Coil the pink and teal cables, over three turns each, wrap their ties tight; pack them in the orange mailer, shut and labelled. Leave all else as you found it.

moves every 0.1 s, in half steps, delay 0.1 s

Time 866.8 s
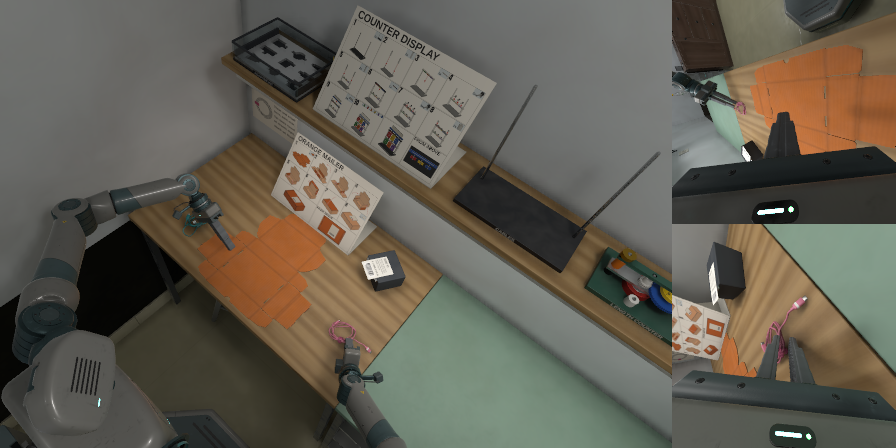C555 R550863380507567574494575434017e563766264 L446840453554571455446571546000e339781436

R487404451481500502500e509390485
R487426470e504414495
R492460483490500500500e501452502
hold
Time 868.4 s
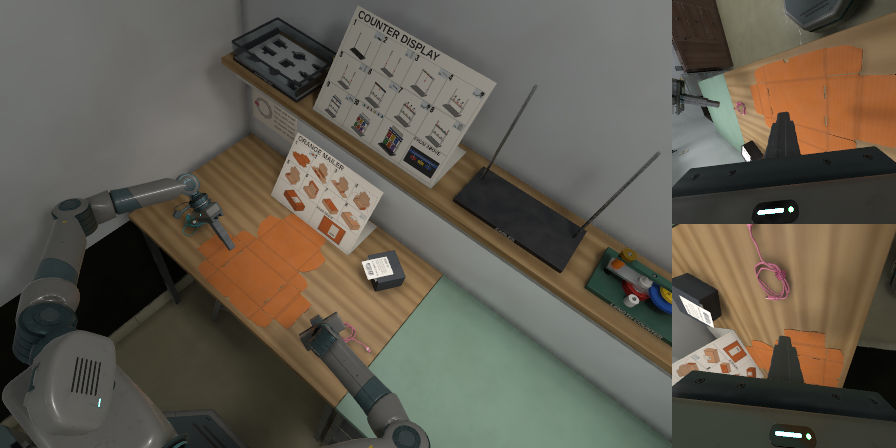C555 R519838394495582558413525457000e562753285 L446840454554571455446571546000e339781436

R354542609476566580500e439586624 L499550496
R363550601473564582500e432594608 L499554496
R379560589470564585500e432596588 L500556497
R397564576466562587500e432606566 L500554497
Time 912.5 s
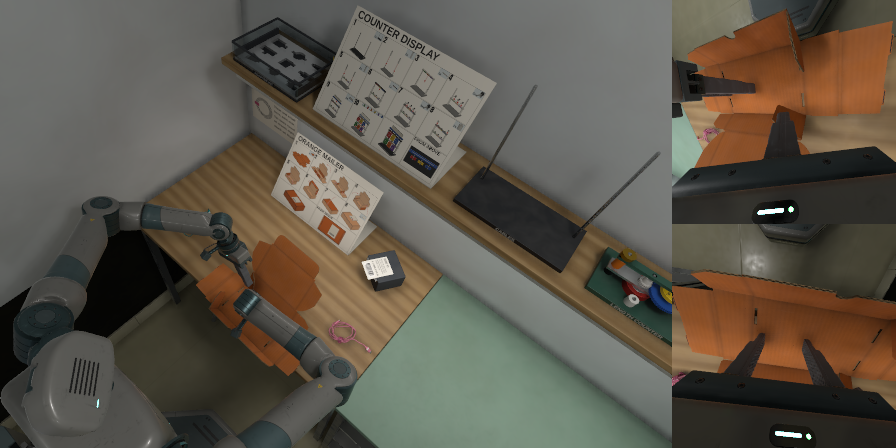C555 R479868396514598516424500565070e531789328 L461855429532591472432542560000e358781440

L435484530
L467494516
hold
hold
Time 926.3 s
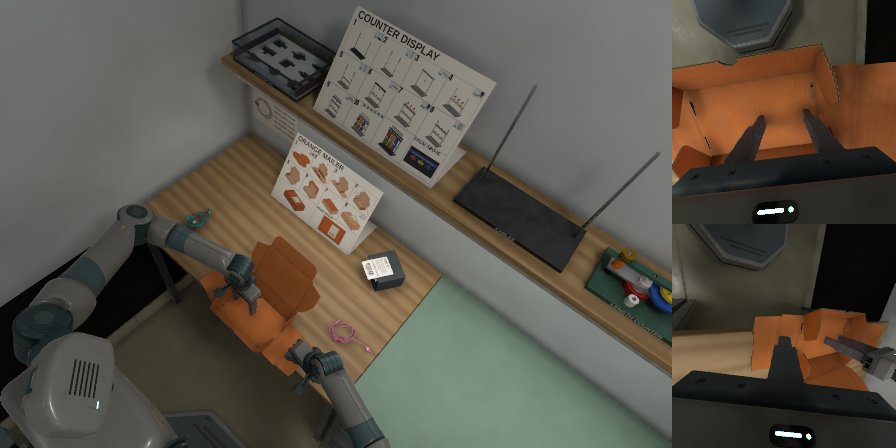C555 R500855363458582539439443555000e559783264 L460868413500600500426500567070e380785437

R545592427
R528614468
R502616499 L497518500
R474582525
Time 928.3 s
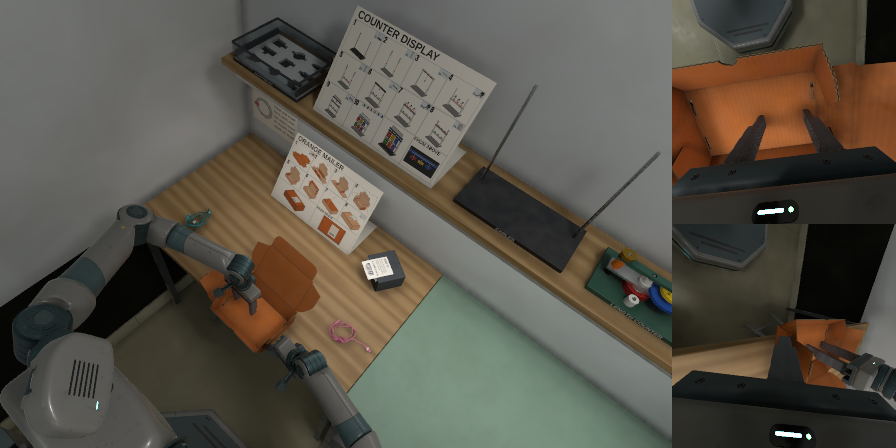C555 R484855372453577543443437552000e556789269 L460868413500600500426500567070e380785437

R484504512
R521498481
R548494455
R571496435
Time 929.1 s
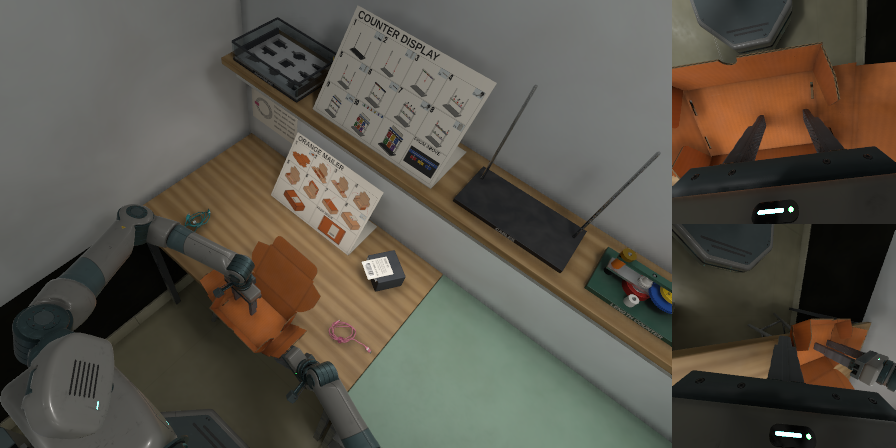C555 R493856363453577543443436552000e558786259 L460868413500600500426500567070e380786437

hold
R500500500500500500500
hold
hold
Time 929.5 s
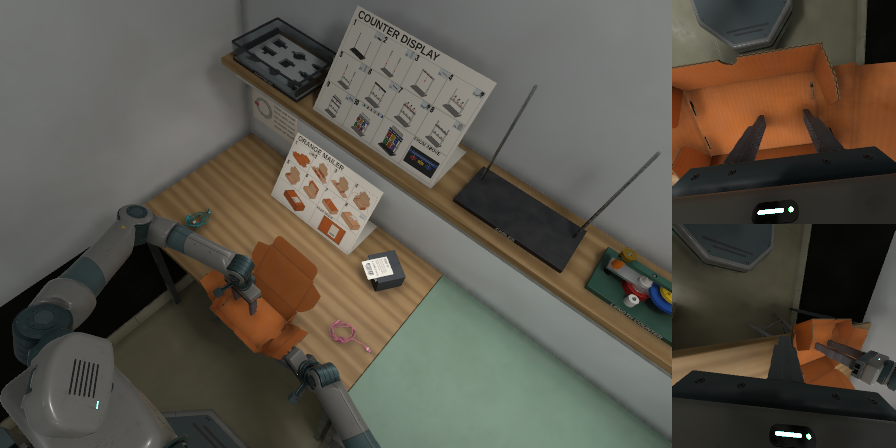C555 R494856363453577543443436552000e558786258 L460868413500600500426500567070e380786437

R525480483504476482540
R549462469509452463540
R555448467513434449540e523428510
R540450476513428449540
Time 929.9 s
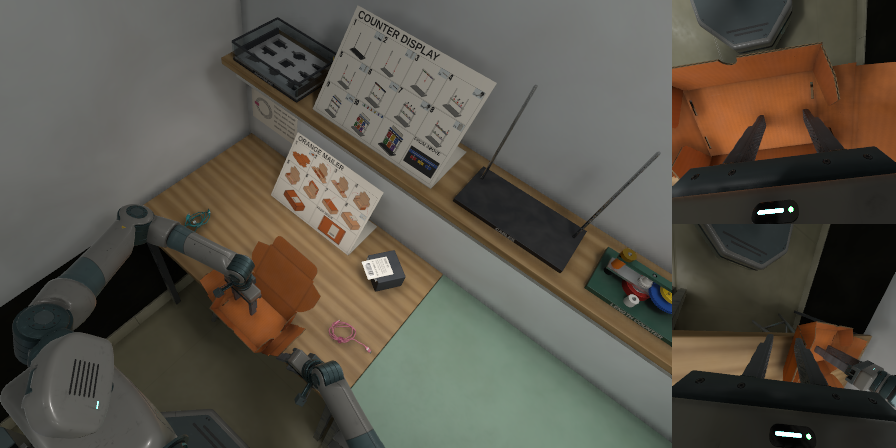C555 R499852360457582538428443539054e559782257 L460868413500600500426500567070e380786437

R520454500512426450540
R505456519510422454540
R492460539510420457532
R488468553506420459500
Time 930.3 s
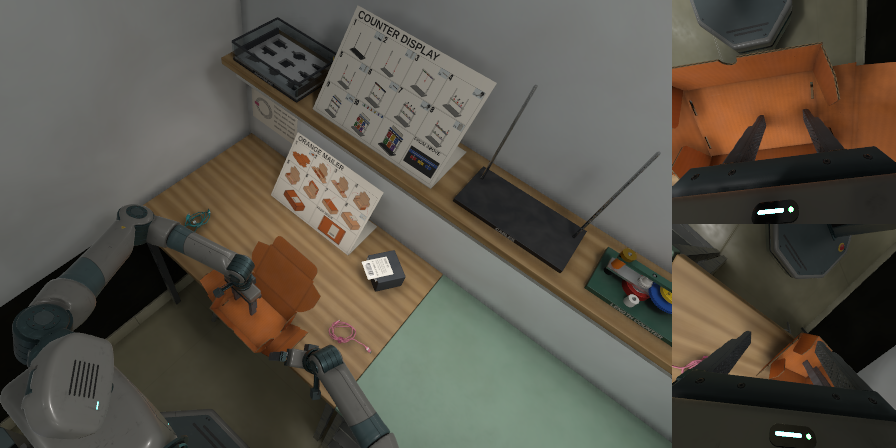C555 R502844360468591527406467497128e562773264 L460868413500600500426500567070e380786437

R479482564501422459500
R471494573492422458500e466462671
R460510585486424455500e443464697
R452526591480428455500e419468708
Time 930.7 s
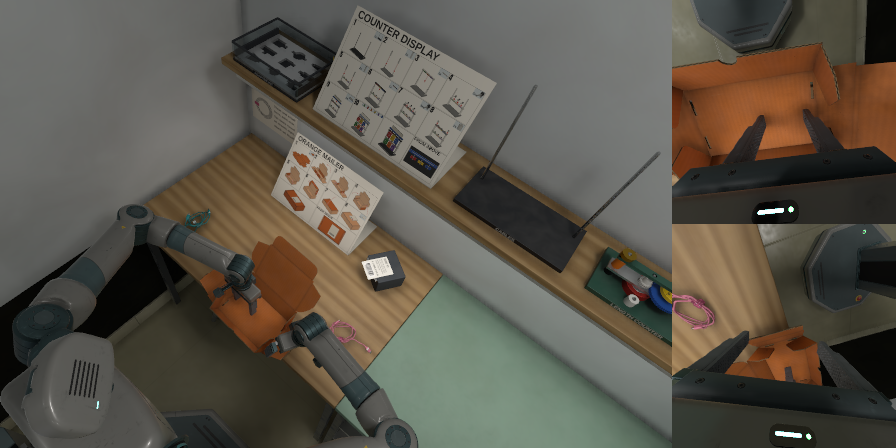C555 R499841371481597514412490453128e560767287 L460868413500600500426500567070e380786437

R450552579480442462500
R456570560486460473500
R472560532493478485500
hold
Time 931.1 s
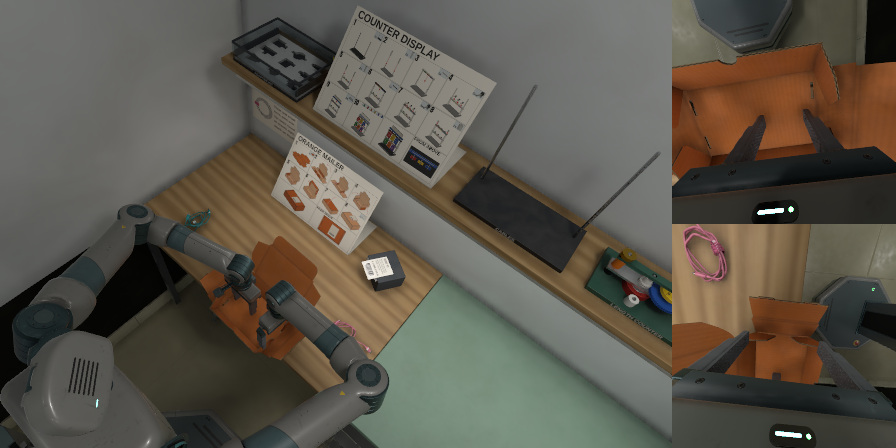C555 R491850384499600500432499427128e546765318 L460868413500600500426500567070e381786437

L499516498
R502502499500500500500
hold
hold
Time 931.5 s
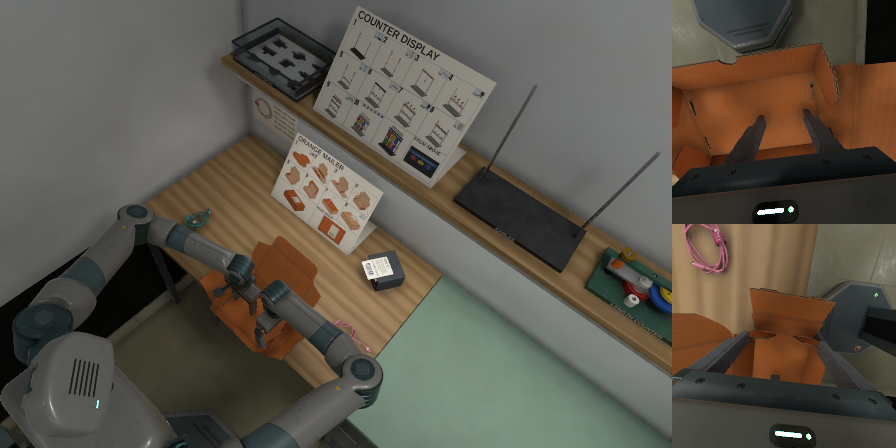C555 R490852385501600500433500425128e543767322 L460868413500600500426500567070e380786437

R500512500
R499520498
R499526498 L497518500
R500530497500500500479
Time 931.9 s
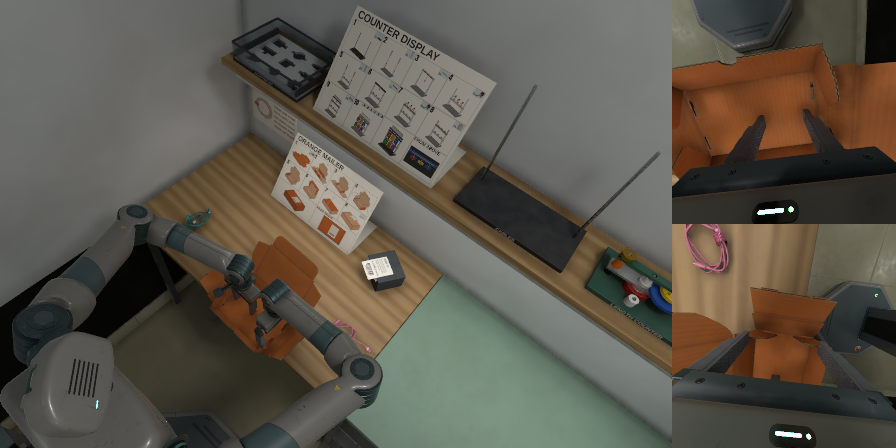C555 R490853385501600500433500425127e543767323 L460868413500600500426500567070e380786437

R499532496
R498534494498502501470
R498534494
R498530497498500501482
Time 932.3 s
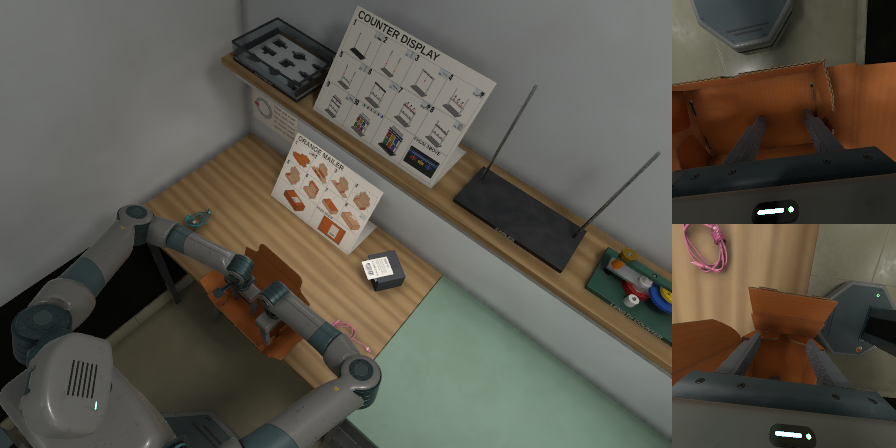C555 R490854385502600500433501426084e543768323 L460868413500600500426500567070e380786437

R498532497498500501500
R498526497498500501486
R496528498
R500528500500502500489
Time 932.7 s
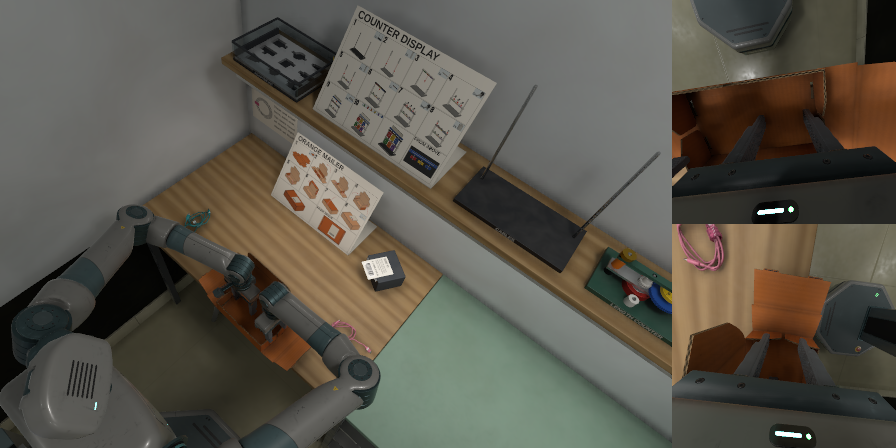C555 R489856385501600499434500425053e543769323 L460868413500600500426500567070e380786437

R498530501
R497530500
hold
hold
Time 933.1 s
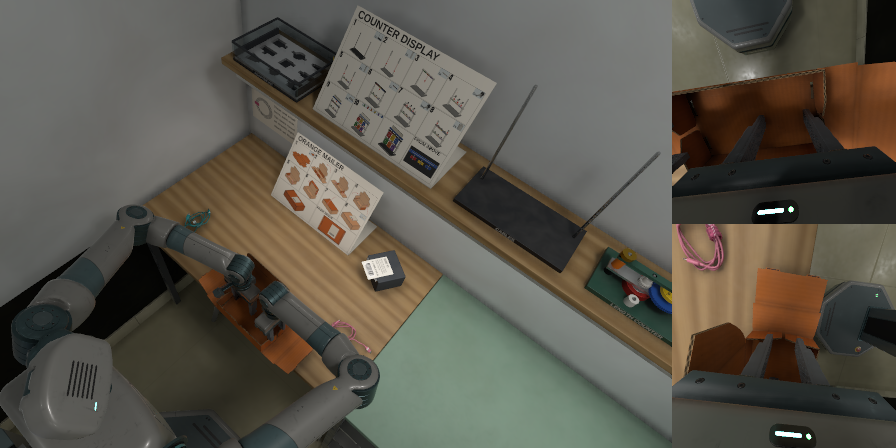C555 R489856385502600499433500425042e542769323 L460868413500600500426500567070e380786437

hold
R498526501
R498518501
R498516501
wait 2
R498514501
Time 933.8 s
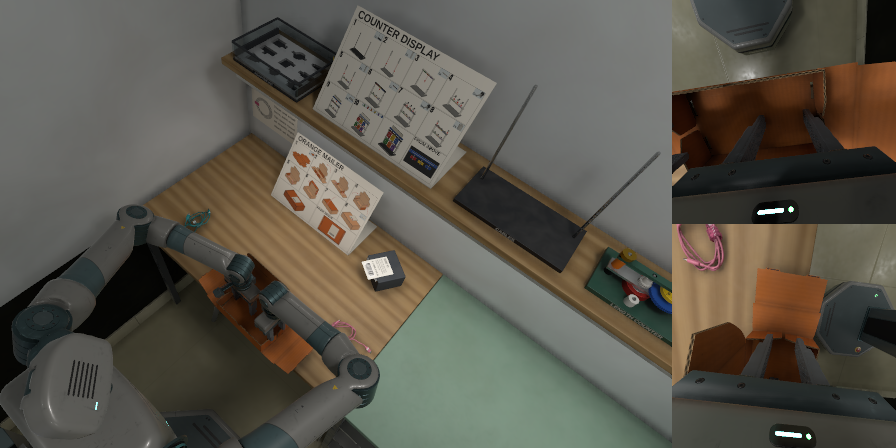C555 R489856385502600499433500425042e542769324 L460868413500600500426500567070e380786437

R498512501
R497510500
hold
R497510500501500502500
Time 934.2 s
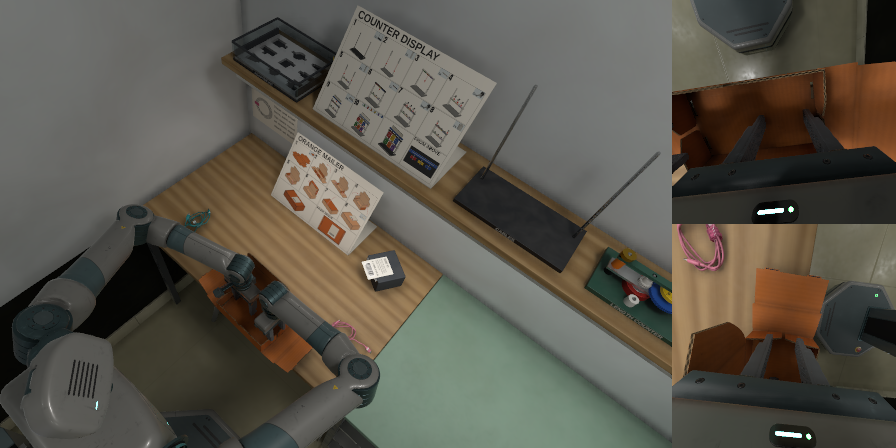C555 R489856385502600499433500425043e542769323 L460868413500600500426500567070e380786437

hold
hold
hold
L497500500
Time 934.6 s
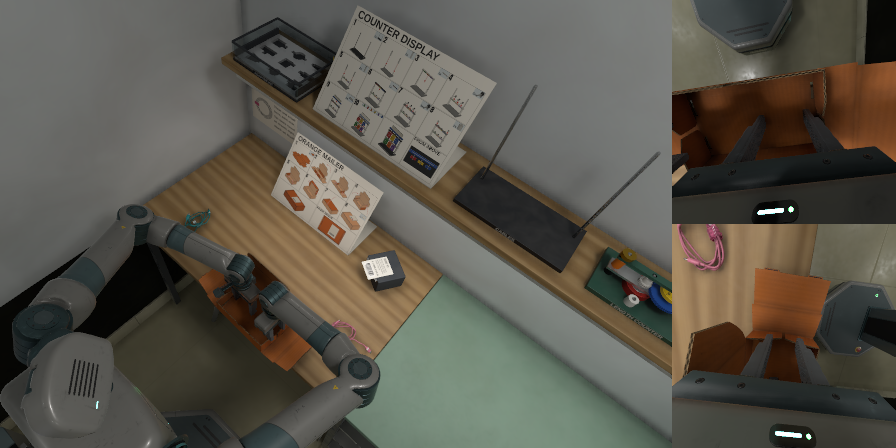C555 R489856385502600499434500425043e542769323 L460868413500600500426500567070e380786437

L496474498500500500492
L487424500496500495500
L475376504493498491492e447436526
L448364521488498484500
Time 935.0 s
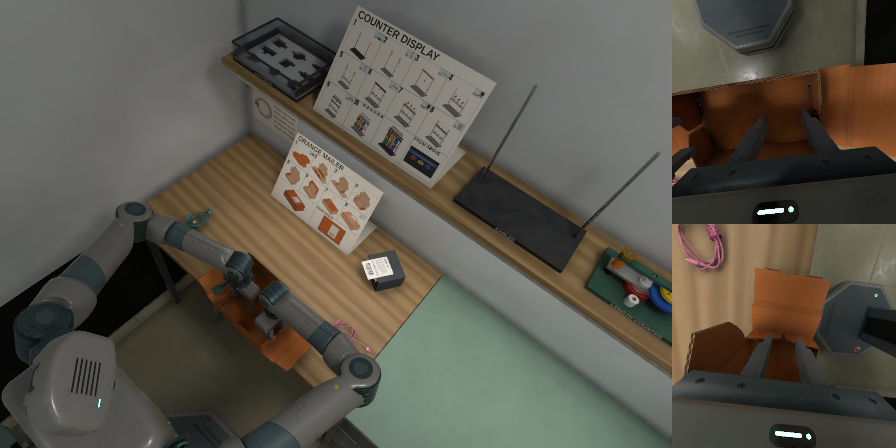C555 R489856385501600499434500425043e542769323 L459862413501600499426502567054e379784438

L421382539482500481492
L399416559477500477500
L389448572475500474500
L387478583475500474500
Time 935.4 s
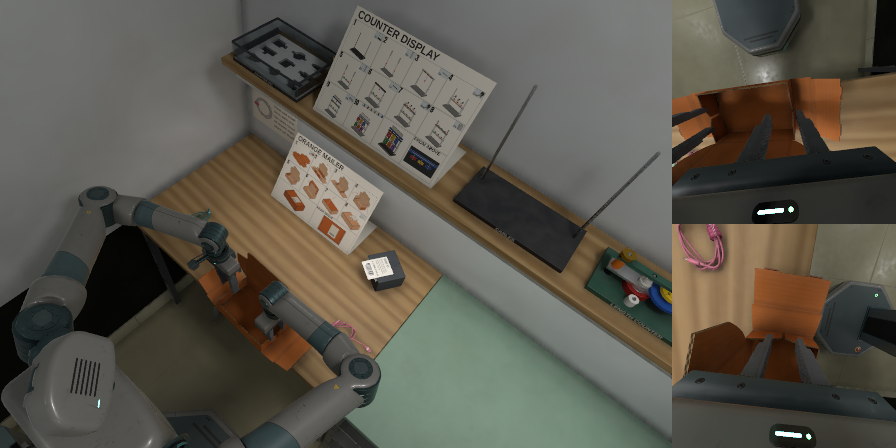C555 R489856385501600499434500425043e542769323 L446843421513598489426517566046e358773442

L391502588475500471500
L396526588475500471500
L406548584475500471500e396500457
L426584565482500476500e441516470
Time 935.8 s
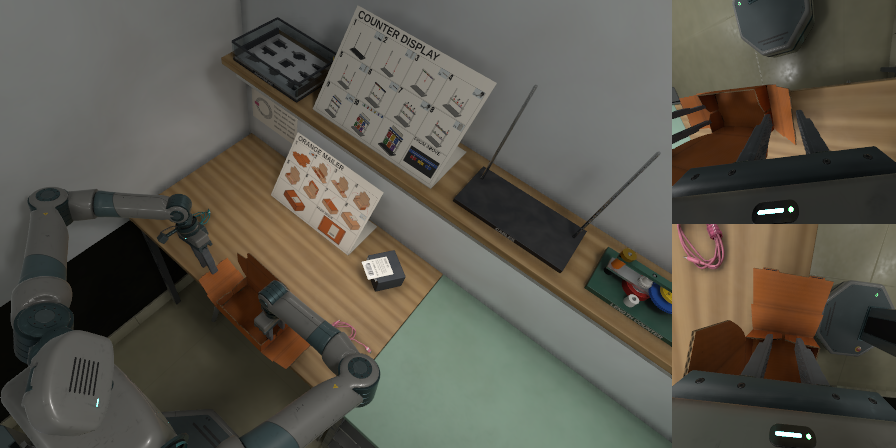C555 R489856385501600499434500425042e542769323 L427844436529592473431539561046e328770436

L453608544488500484500
R500512497 L492594506
L524554479499500498494
L545510460
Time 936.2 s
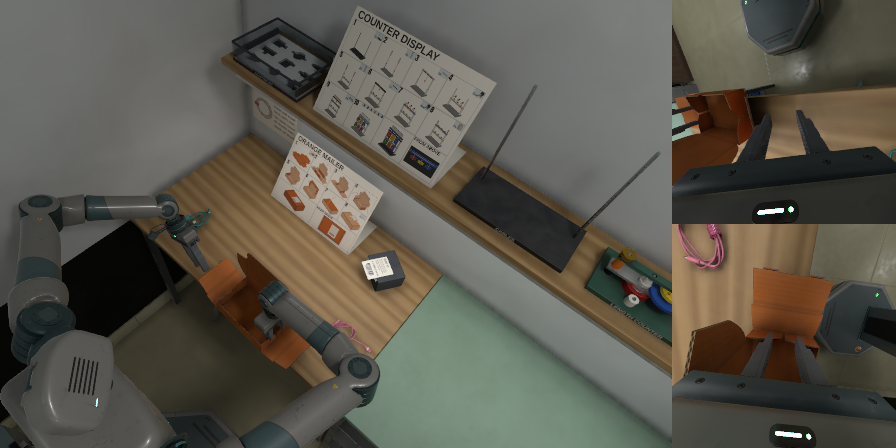C555 R489856385501600499434500425042e542769323 L420859443537586466436551557043e321774432

L548484455
L547468456
R500510497 L545460460
L546466459
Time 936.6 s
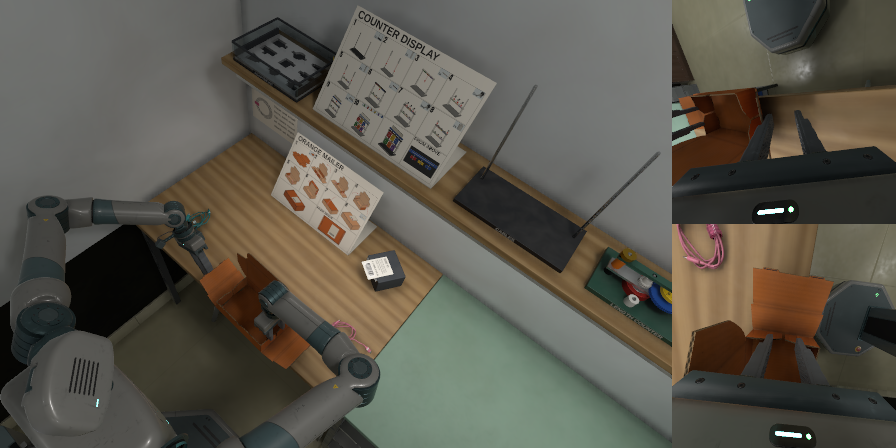C555 R489856385501600499434500425042e542769323 L428857435537587467435550558040e325776433

L550476456
L552488452
L553496454500500500496
L546502459e536510510
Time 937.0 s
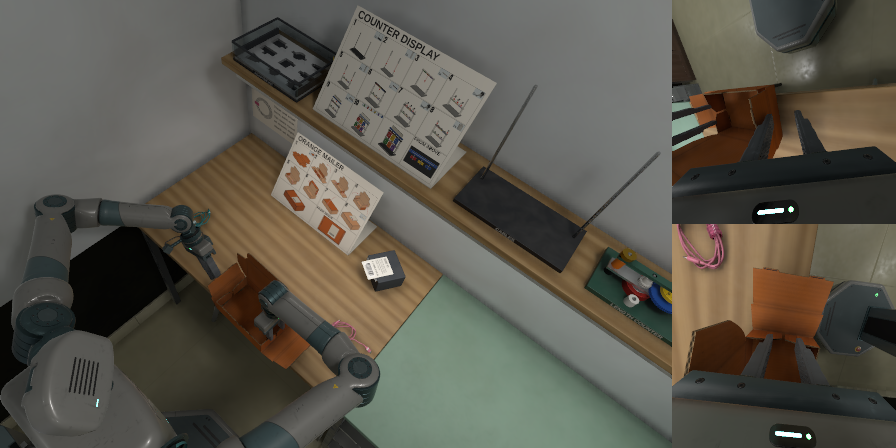C555 R489856385501600499434500425042e542769323 L436853428537587467435550558039e329776435

L539504465
L524504479
hold
L505502494
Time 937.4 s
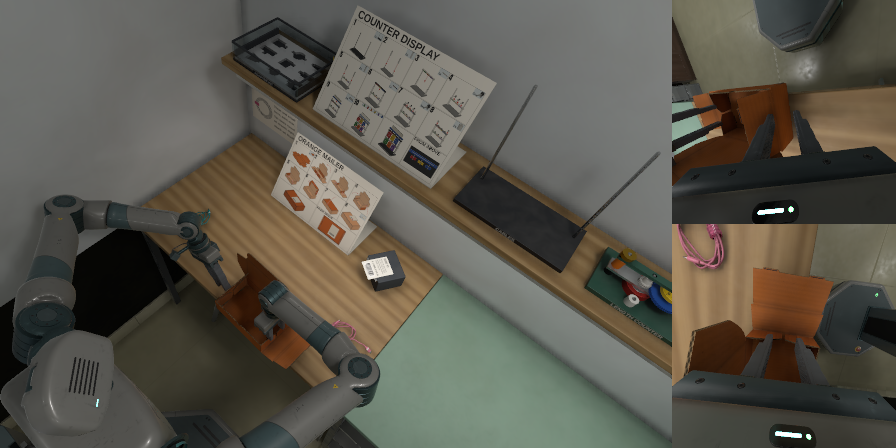C555 R489856385501600499434500425042e542769323 L442854423537587467435550558035e334777436

hold
hold
L508510491500500500495
L515518486
L520522480500500500495
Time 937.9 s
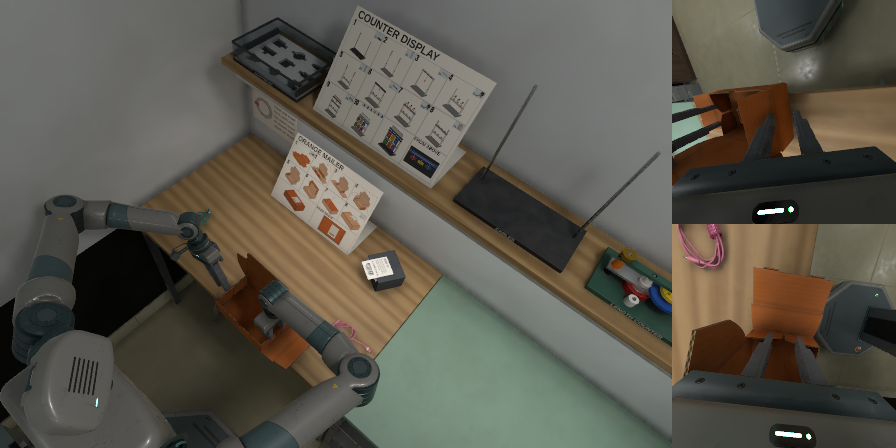C555 R489856385501600499434500425042e542769323 L442854423537587467435550558031e335778436

L523522477501500502495
R502512496 L518524481501500502500
L515528483
L513536485
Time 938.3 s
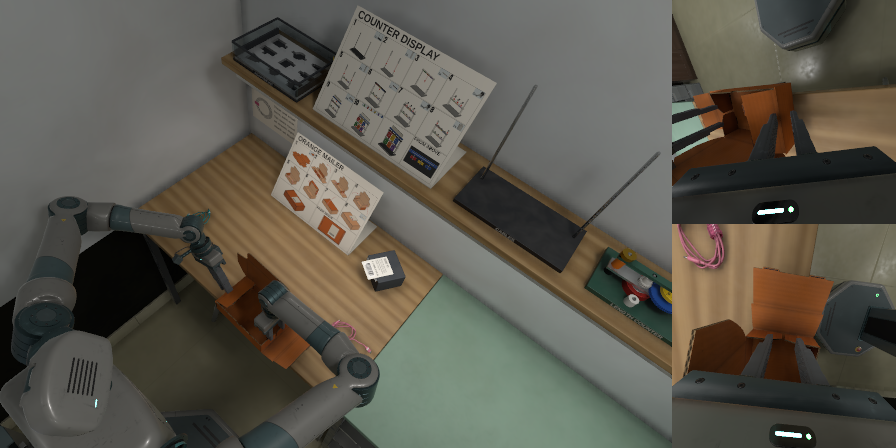C555 R489856385502600499434500425042e542769323 L445855421538587467435550558025e337779436

L509542488502500503497
L509546485506500508500
L509550485512500516500
L509554485520500525500
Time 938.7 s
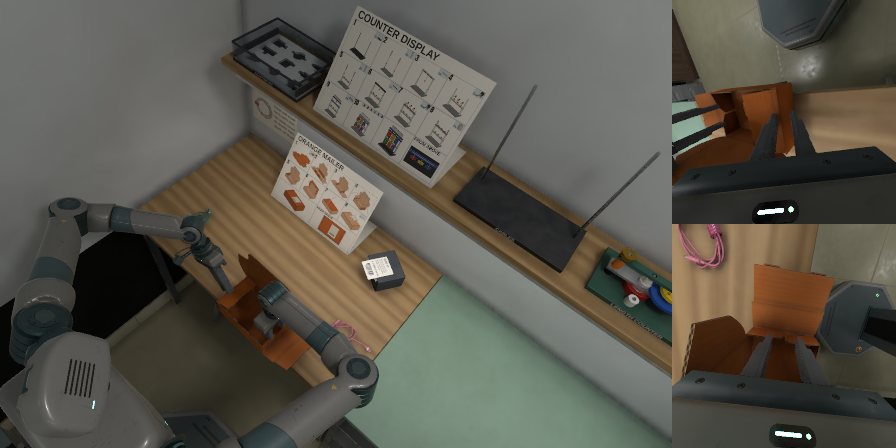C555 R488856385502600500434501425042e542769323 L445855421539586467436551558023e338780436

L511560484529500533513
L515568483550496542500
L524572479571494546504
R506502501500500500500 L502502503500500500500
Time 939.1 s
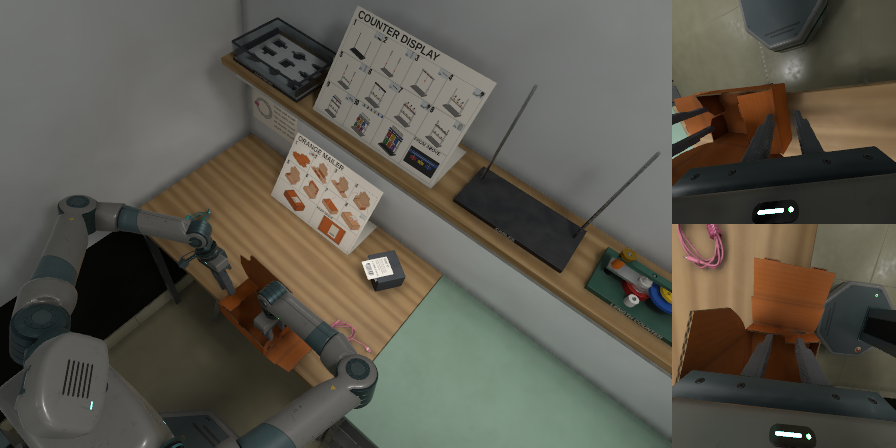C555 R488856385501600499434500425043e542769323 L446855420527593477431535563035e346779439

hold
hold
hold
L498502497504498502497
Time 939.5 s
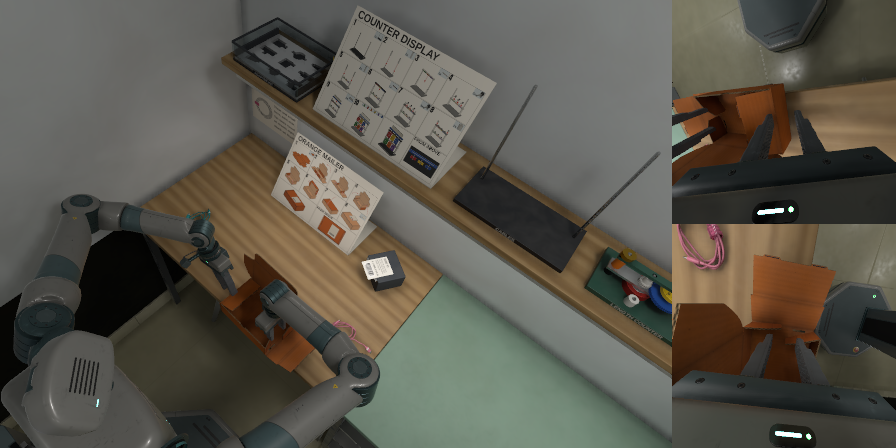C555 R489856385501600498434499425043e542769323 L447855421528593475431537563039e345779439

hold
hold
hold
hold
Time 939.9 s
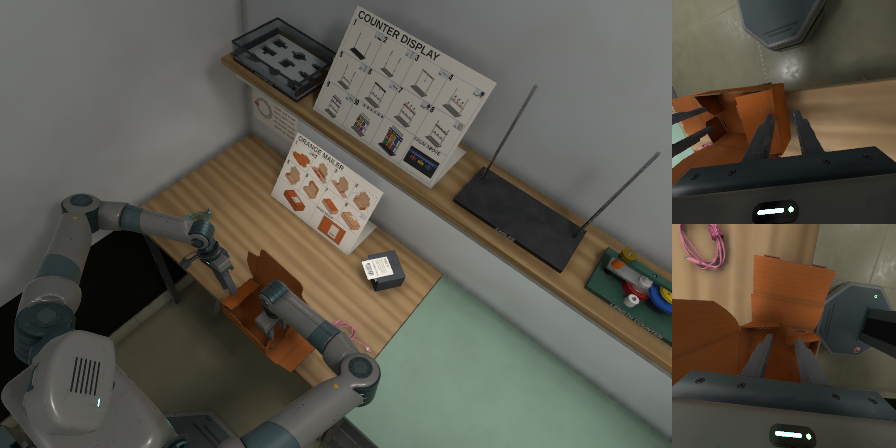C555 R489856385502600498434500425042e542769323 L447855421528593477431536562037e344778439

hold
R490500503504502502500
R479498506505504504500
R474508512
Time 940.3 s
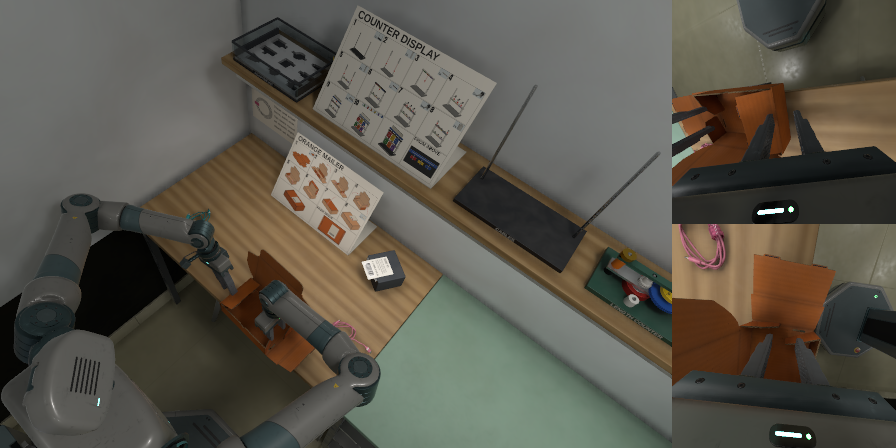C555 R489855385501600499434500425042e542769323 L447855421528593477431536562037e344778439

R474522515
R480542513
R487562513
R493576511
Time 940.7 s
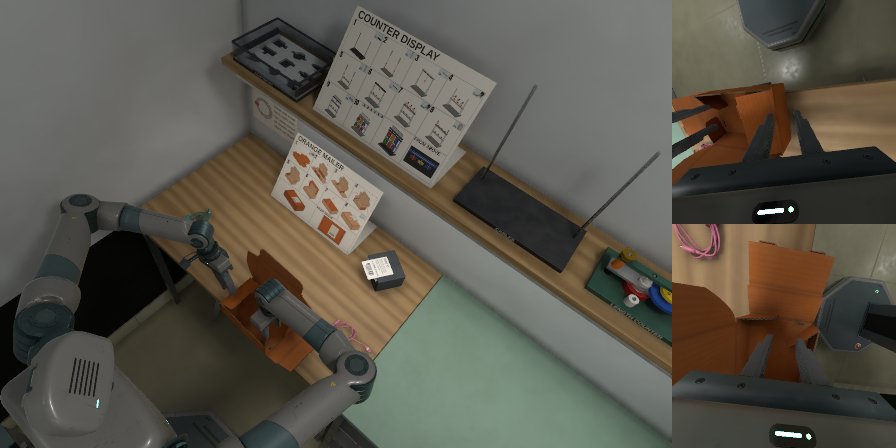C555 R485856387500600499434499425043e540770326 L447855421528593478431536562036e344778438

R496586511
R501502504500500500500 L501504504500500500500
hold
R504502505505502496500
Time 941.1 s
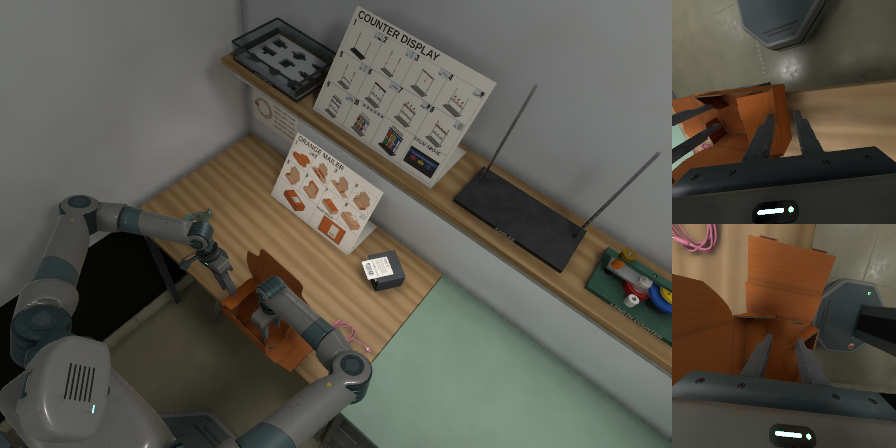C555 R484857387497600494436494424043e538771327 L447855420528593478430536562037e345778438

L498500501
hold
hold
hold
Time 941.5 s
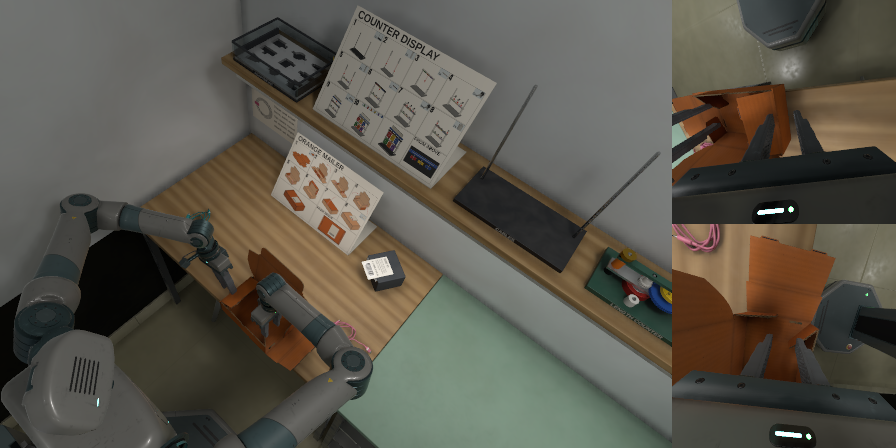C555 R484856388498600494435494424043e538771328 L447855421529593478431536562037e344778439

hold
R500496500512506496500
R500484500519510495492
R498472504519510495500
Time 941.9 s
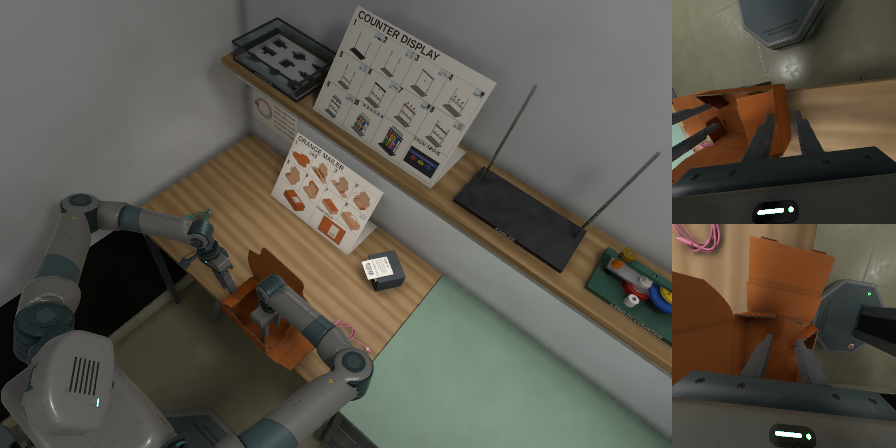C555 R484856388499600496435496424043e539771327 L447854421529593478430536562036e344778439

R496466508510506497490
R493474513
R492486516
hold
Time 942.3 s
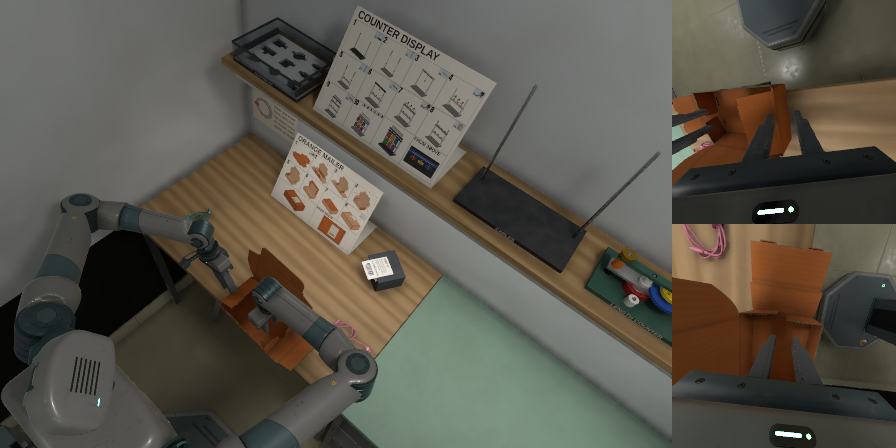C555 R484851389501600503432503427030e540768326 L447854421528593478430536562037e344778439

hold
hold
hold
hold
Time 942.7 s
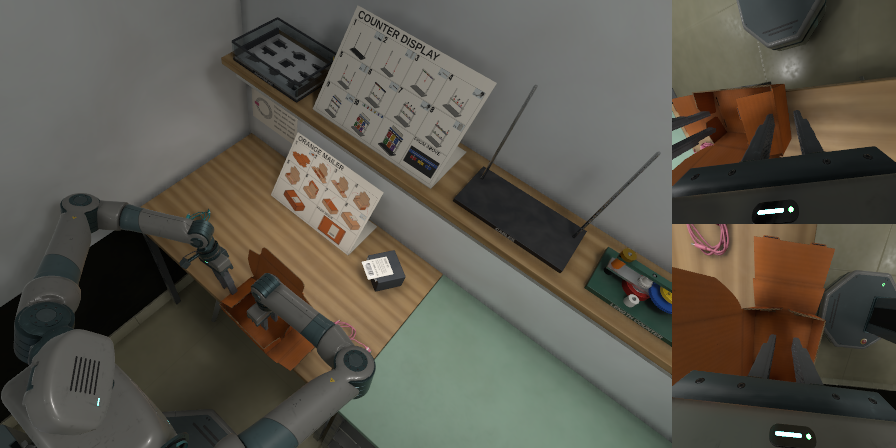C555 R483851391501600503432503427030e539768327 L447854421528593478430536562036e344778439

hold
R501500494
R502500493
hold
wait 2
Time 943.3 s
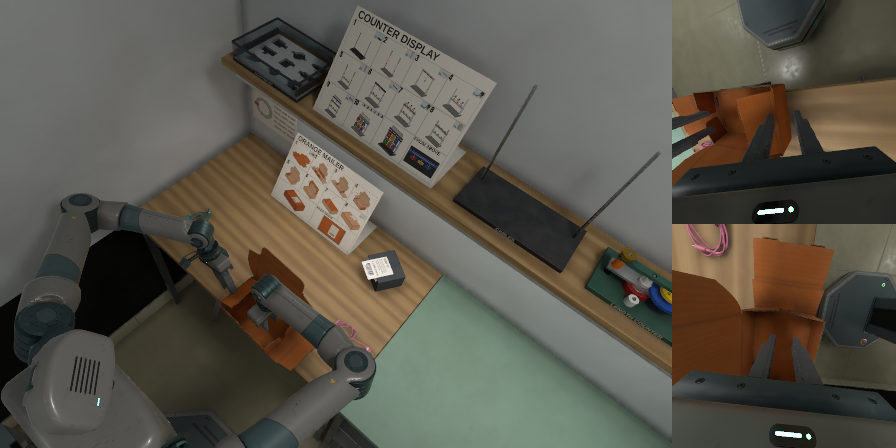C555 R484851390501600503432503427030e540768327 L447854421529593478430536562037e344778439

R504524495500500500510
R508550491e498524494
R508568491
R506568495
R500558497
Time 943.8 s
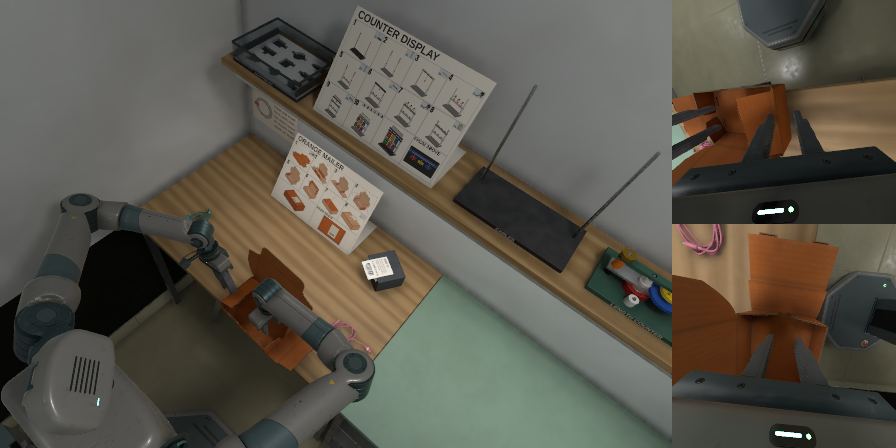C555 R484858390501600503432503427040e539771326 L447854421529593478430536562037e344778438

R499548498
R500534500
R500526500
R502516499
